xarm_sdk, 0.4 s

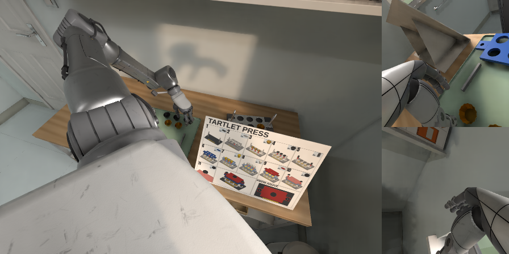R 610 -283 604, 0 0 -100, 100 0 0, 104, tips 9 -10 133, 25 112 135, 7 113 135, -11 113 131. L 341 535 76, 0 0 -100, -26 97 0, 53, tips 13 -16 134, 26 -85 136, 7 -86 135, -11 -43 71. Base. Head 58 53. Camera 94 64 709, 32 51 -80, 84 -54 0
right.set_servo_cartesian([610.4, -283.0, 604.4, -179.9, 0.0, 90.0])
right.set_gripper_position(850)
right.move_thumb(8.8, -9.9, 133.1)
right.move_index(24.9, 112.2, 134.9)
right.move_middle(6.5, 112.7, 135.3)
right.move_ring(-11.4, 113.1, 131.4)
left.set_servo_cartesian([340.7, 535.5, 75.7, -179.8, -0.1, -165.0])
left.set_gripper_position(436)
left.move_thumb(12.9, -16.0, 134.0)
left.move_index(26.0, -85.4, 135.7)
left.move_middle(6.8, -85.5, 135.1)
left.move_ring(-11.1, -43.4, 71.2)
base.move(0.0, 0.0, 0.0)
head.move(57.6, 52.8)

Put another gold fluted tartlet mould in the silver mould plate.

right.set_servo_cartesian([610.9, -282.5, 604.2, -179.9, 0.0, 90.0])
left.set_servo_cartesian([320.3, 550.0, 50.4, -180.0, -0.2, -165.1])
left.move_thumb(13.2, -15.8, 134.0)
left.move_index(26.0, -85.5, 135.8)
left.move_middle(6.8, -85.6, 135.1)
left.move_ring(-11.1, -43.4, 71.3)
base.move(0.2, -0.1, 0.0)
